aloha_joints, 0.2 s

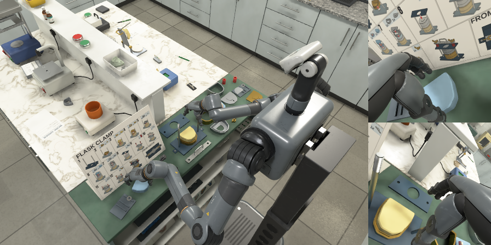R joints 26 21 -57 109 -1 -87 66, 507 10 1055, 0 0 -100, 100 0 0, 95, tips 17 -9 123, 29 102 125, 6 102 125, -18 103 121. L joints -16 48 -17 108 5 -56 64, 462 415 952, 1 0 -100, -88 -48 -1, 81, tips 16 3 124, 28 -95 125, 6 -95 125, -17 -95 121. Torso joints 868. Base. Camera -144 700 2180, 46 -44 -78, -69 -72 0
[-0.271, 0.838, -0.298, 1.891, 0.092, -0.970, 1.122, 0.85, 0.016, 0.003, 0.124, 0.028, -0.095, 0.125, 0.006, -0.095, 0.125, -0.017, -0.095, 0.121, 0.447, 0.369, -0.987, 1.900, -0.012, -1.520, 1.150, 0.98, 0.017, -0.009, 0.123, 0.029, 0.102, 0.125, 0.006, 0.102, 0.125, -0.018, 0.103, 0.121, 0.868, 0.000, 0.000, 0.000]

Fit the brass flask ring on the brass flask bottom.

[-0.271, 0.838, -0.297, 1.890, 0.092, -0.969, 1.122, 0.85, 0.017, 0.002, 0.124, 0.028, -0.095, 0.125, 0.006, -0.096, 0.125, -0.017, -0.095, 0.121, 0.394, 0.471, -0.902, 1.965, 0.032, -1.483, 1.096, 0.99, 0.017, -0.009, 0.123, 0.028, 0.103, 0.125, 0.006, 0.102, 0.125, -0.018, 0.103, 0.121, 0.868, 0.000, 0.000, 0.000]
